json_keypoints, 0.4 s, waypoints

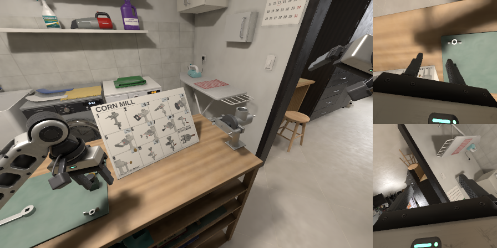R 596 -269 1263, 88 0 -47, 17 93 33, 110. L 325 339 981, 12 -12 -99, -36 92 -15, 56. Base. Head 14 32. Camera 127 22 1354, 82 20 -53, 24 -97 0
{"right": {"points": [490.6, -269.8, 1320.2, 585.0, -329.7, 1241.9, 607.7, -209.2, 1285.0]}, "left": {"points": [310.5, 353.5, 1099.4, 311.0, 374.2, 975.3, 338.5, 304.7, 986.9]}, "base": [0.0, 0.0, 0.000], "head": [0.244, 0.558]}

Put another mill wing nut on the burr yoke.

{"right": {"points": [490.7, -269.7, 1320.3, 585.0, -329.7, 1242.0, 607.8, -209.2, 1285.1]}, "left": {"points": [285.6, 366.6, 1075.8, 262.0, 396.9, 956.0, 308.6, 337.3, 955.6]}, "head": [0.241, 0.558]}
